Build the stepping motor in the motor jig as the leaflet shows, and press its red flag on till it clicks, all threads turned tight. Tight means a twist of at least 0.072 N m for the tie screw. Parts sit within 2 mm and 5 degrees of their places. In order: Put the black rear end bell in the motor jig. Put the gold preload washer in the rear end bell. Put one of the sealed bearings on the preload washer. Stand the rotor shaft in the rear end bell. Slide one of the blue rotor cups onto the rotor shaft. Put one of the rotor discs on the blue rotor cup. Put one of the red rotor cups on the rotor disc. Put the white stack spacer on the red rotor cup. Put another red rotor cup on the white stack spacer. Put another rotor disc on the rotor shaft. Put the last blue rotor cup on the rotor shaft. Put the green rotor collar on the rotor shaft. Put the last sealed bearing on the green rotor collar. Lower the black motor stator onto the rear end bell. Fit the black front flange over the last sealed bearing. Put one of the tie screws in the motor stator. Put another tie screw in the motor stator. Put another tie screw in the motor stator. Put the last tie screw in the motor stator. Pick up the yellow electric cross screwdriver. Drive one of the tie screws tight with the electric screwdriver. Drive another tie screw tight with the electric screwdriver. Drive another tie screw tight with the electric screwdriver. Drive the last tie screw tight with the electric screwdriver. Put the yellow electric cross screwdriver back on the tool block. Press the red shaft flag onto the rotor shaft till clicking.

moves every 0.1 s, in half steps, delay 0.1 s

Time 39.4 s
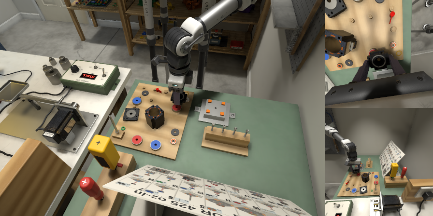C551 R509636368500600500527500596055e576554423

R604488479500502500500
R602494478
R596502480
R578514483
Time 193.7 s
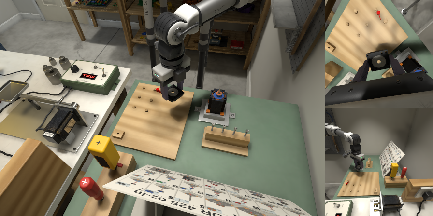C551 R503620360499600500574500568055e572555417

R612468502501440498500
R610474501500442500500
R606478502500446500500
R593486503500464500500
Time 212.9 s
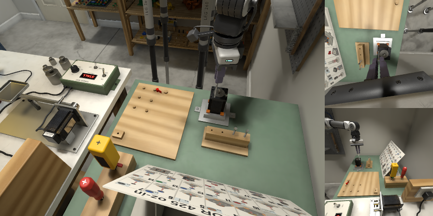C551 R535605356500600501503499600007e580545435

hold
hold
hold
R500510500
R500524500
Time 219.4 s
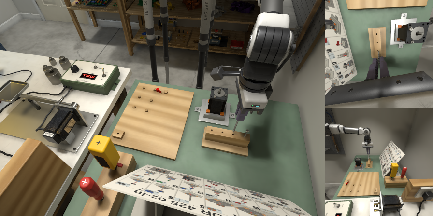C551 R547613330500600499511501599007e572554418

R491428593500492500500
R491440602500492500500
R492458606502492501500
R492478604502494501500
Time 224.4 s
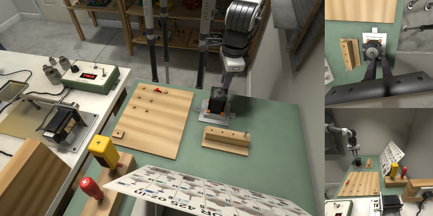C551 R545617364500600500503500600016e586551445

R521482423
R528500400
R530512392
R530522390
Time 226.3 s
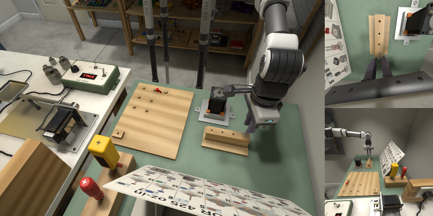C551 R555626325500600500503500600016e571561415

R500520500
R500512500
hold
hold
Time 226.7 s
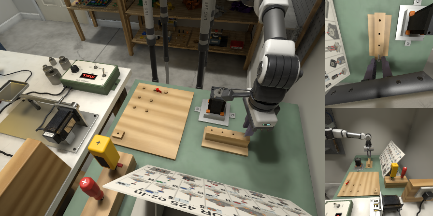C551 R555629325500600500503500600016e571563414

R500500500499500502484
hold
R500500500
hold
hold
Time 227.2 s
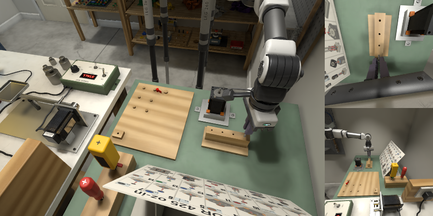C551 R555629325500600500503500600007e571563415

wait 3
R500488500
R500474500
R500456500
R499444502
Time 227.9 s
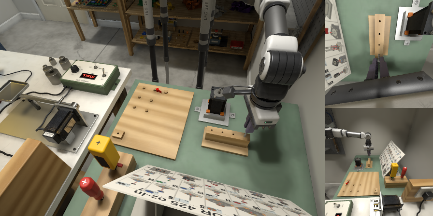C551 R555626325500600500503500600007e571562415

R496436507
R491434516
R480432538
R470430558
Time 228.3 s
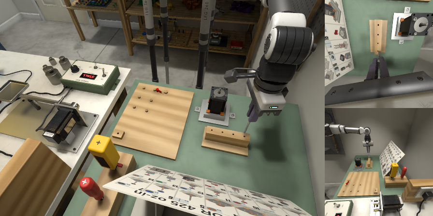C551 R554613327500600500504500600007e571556416

R463432577
R456436585
R452446590
R452456592
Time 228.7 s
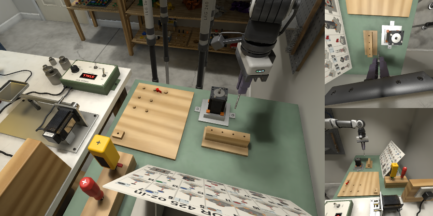C551 R546599343500600499503501600007e576546428

R454472593
R455492589
R466520567502498501500
R477542541
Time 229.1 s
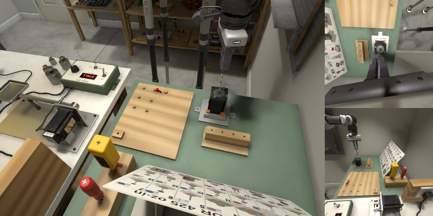C551 R538595361500600499503501600007e580540440

R490544518502500501500
R496532505
R500514500
hold
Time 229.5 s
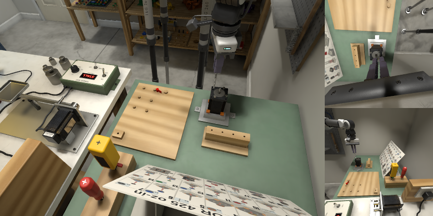C551 R536602365500600500503500600007e582543443

hold
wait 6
R498506501
R498512501
R498514501
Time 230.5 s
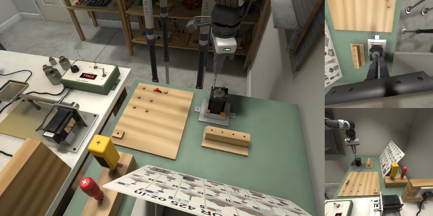C551 R535603365500600500503500600007e582543443

R500512500
hold
R500502500
hold
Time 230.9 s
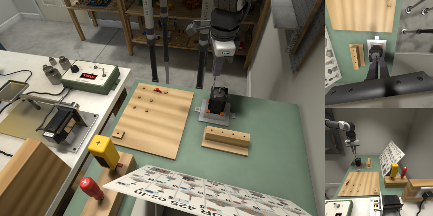C551 R535605365500600500503500600007e583544443

hold
R500500500
hold
R500502500
R500512500
R500524500
R500542500
R502558501
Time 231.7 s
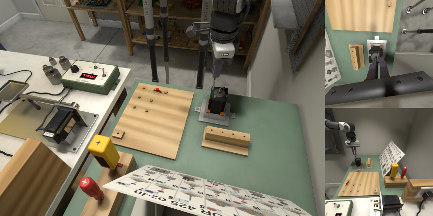C551 R535608365500600500503500600007e583545442

R502562501
R500556500
R500540500
R500526500
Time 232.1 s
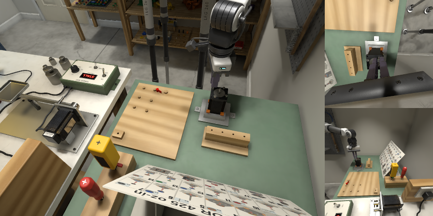C551 R536619365500600500503500600007e584551441

R500514500
R500504500
hold
hold
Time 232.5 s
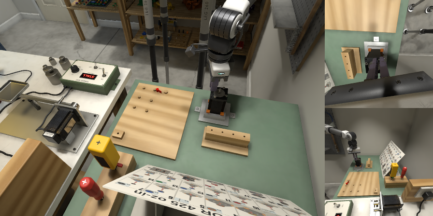C551 R535623365500600500503500600007e585552441

R500500500500500500510
R501500498500500500509
hold
hold
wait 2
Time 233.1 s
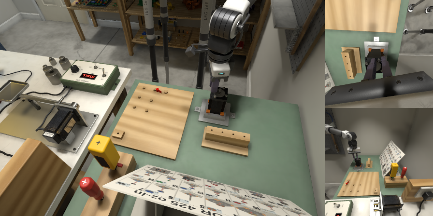C551 R536623365500600500503500600016e584552441

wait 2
R500490500
R495478496500502500534
R482464484501514498500
R463456470501528498500
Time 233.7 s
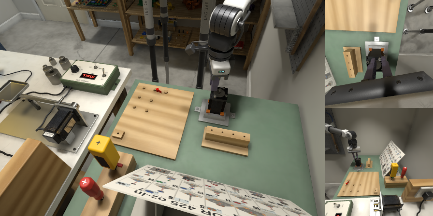C551 R535620364500600500504500600016e584551441

R441452453499544496500
R428452441497554495500
R418454432497560495500
R416458431497562495500
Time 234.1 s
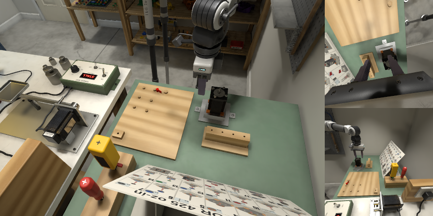C551 R523610355503600499536500593050e578548429

R416460431497562495500
R417462429497564495500
R415464429495564496500
R413466428495564496500
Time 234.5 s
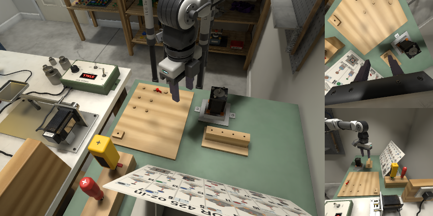C551 R505602340505600495573499568050e565546413

R413466428493564496500
R413466428492564498500
R413468428492564498500
R411472428494564498500
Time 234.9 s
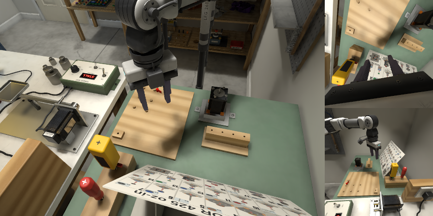C551 R487595326503599489596500529050e549546400

R409474427494564500500
R411476428494564500500
R416480431494554500500
R421486437494540500500
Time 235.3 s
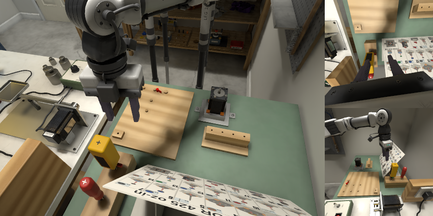C551 R469589312498599485599500485050e530547390

R435494445496522501500
R452502457
R474512476
R490516491
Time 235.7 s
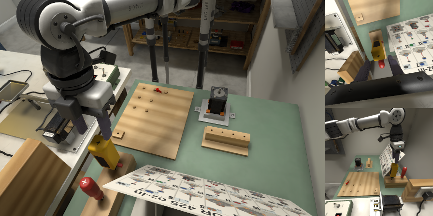C551 R456589302495599484596500471050e510549385

R501512496
hold
hold
hold
hold
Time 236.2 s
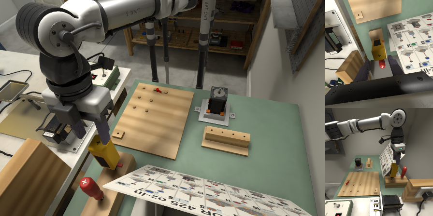C551 R456591301495599483596500471050e508550385

R500500500
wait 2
R502510501
R504520499
R504540499
R501556498
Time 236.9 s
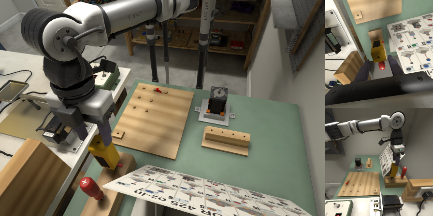C551 R456593301495599483596500472050e509551384

R500570500
R500574500
R500564500
R500552500
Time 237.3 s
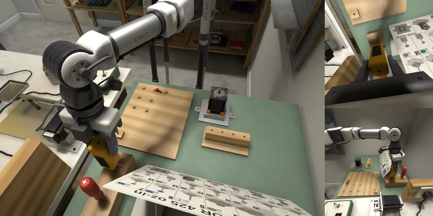C551 R456607301495599484596500472050e513557384

R500534500
R500522500
R500510500
R500504500
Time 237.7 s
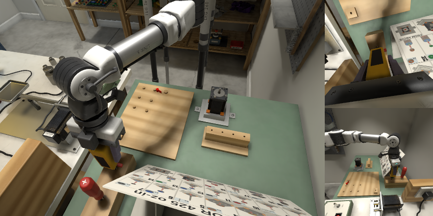C551 R456614301495599483596500471050e514561383

hold
R500500500500500500460
R500500500500500500460
R500500500500500500460
hold
R500500500500500500460
R502500499500500500490
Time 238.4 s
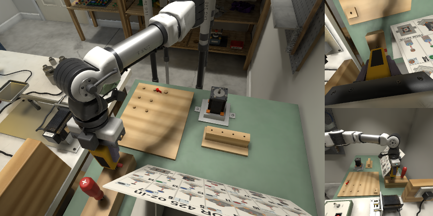C551 R456614301495599483596500471042e514561383

R502500501500500500490
R502500501500500500490
hold
hold
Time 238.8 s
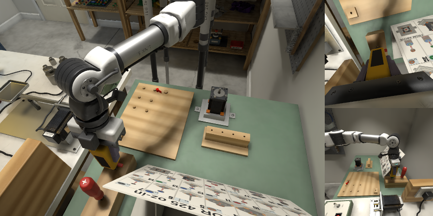C551 R456614301495598483596501471042e514561383

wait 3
R500488500
R500474500
R500454500
R500440500
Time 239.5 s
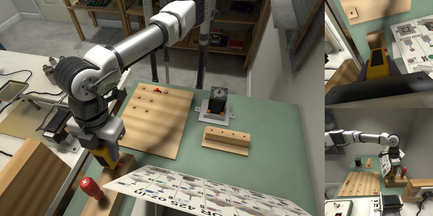C551 R456613301495599484596500471042e514560383

R500430500
R501432502
R508440507
R522450517498498499500
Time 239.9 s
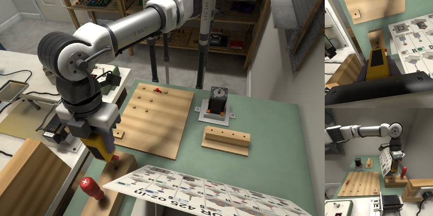C551 R456600301495599484596500471042e512554384

R547458533498496499500
R569462548500494500500
R585464559502494501500
R588468563502494501500
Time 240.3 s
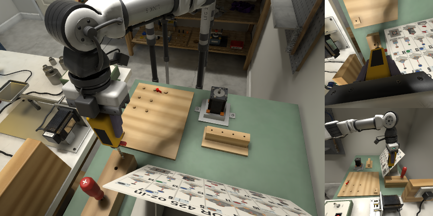C551 R465591307496598482596500474042e523549387

R589472564500494500500
R591476565502494501500
R593478565502494501500
R593480565502494499500
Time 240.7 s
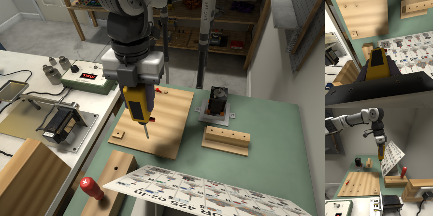C551 R483585319496598482598500478042e544545397

R591482565501494498500
R591484565500494500500
R593486565502494501500
R593486565502492501500
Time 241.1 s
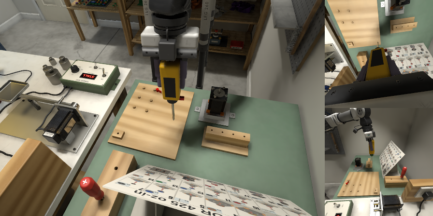C551 R502582332498598482598499482042e561543410

R593490565
R591492567500494500500
R588496563502494501500
R581500557
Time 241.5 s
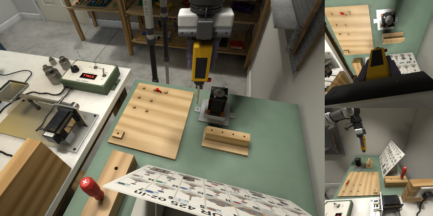C551 R521580345498598482599499486042e575544427

R564508544
R545514532
R524518518500500500500
R509518505
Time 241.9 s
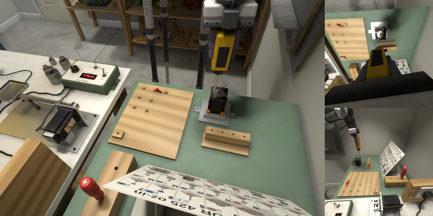C551 R534582355498599483599500488042e582547439

R500512500
hold
hold
hold
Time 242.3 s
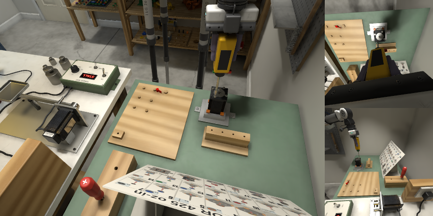C551 R535584355498599483599500488042e583548440

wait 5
R500502500
R500508500
R500512500
R500512500
R500510500
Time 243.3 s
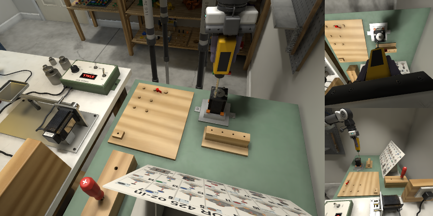C551 R535586355498599483599500488042e583549440

R500512500
hold
hold
R501512498
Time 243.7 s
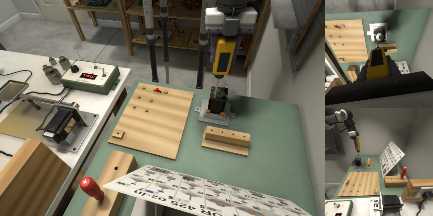C551 R535586356498598483599500488042e584549440

hold
hold
R501512498
hold
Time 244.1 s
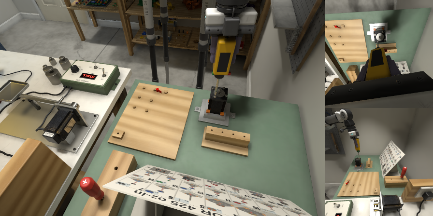C551 R535586356498598483599500488042e584549440

hold
hold
hold
hold
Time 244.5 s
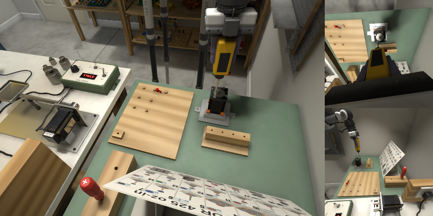C551 R535586355498599483599500488042e584549440

hold
hold
hold
hold
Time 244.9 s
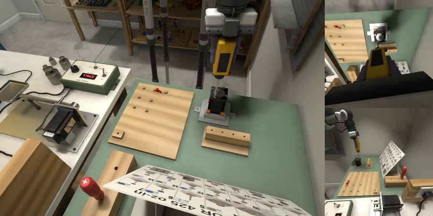C551 R535587355498599483599500488042e584549440

R501510498
hold
hold
R501510498
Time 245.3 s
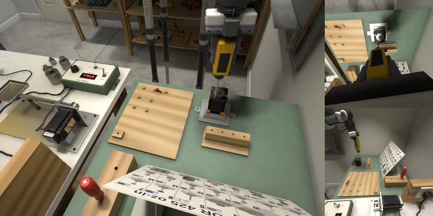C551 R535587355498599483599500488042e584549440

hold
R500510500
hold
hold
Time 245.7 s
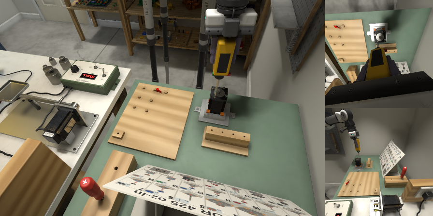C551 R535587355498599483599500488042e584549440

R501510498
hold
hold
hold
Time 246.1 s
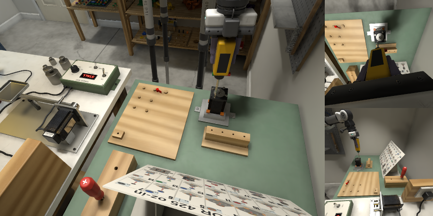C551 R535587355498599483599500488042e584550440

R501512498
hold
hold
hold
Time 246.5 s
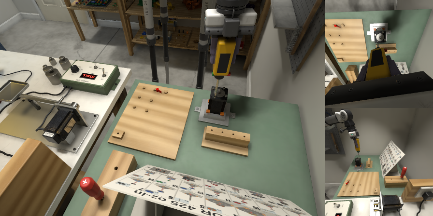C551 R535587356498598483600500490042e584549441

hold
hold
hold
R501514498
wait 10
R501508498500498500500
R501500498500494500500
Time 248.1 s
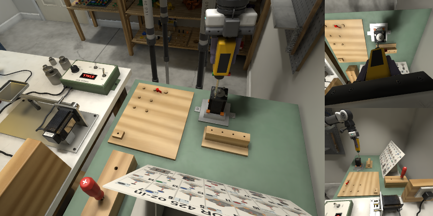C551 R535587356498599483599500489042e584550440

R501490498500494500500
R501480502
R504478516
R508486529e508490529
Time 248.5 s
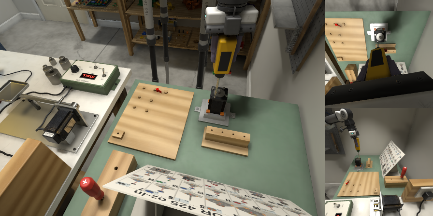C551 R536585356499599483600500492042e583548440

R513494535
R516496532
R526500526
R534502518
